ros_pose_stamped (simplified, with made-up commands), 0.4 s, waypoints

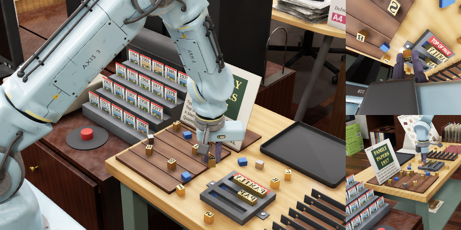R 533 -85 66, 0 -1 -100, 73 -68 1, 16. Base. Camera -195 -706 769, 60 61 -53, 71 -70 -1
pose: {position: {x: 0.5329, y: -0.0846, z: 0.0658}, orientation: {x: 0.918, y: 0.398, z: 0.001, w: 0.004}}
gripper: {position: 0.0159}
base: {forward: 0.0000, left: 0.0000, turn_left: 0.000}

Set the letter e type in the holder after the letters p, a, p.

pose: {position: {x: 0.5218, y: -0.1613, z: 0.0556}, orientation: {x: 0.741, y: 0.672, z: 0.002, w: 0.003}}
gripper: {position: 0.0102}
base: {forward: 0.0000, left: 0.0004, turn_left: 0.000}
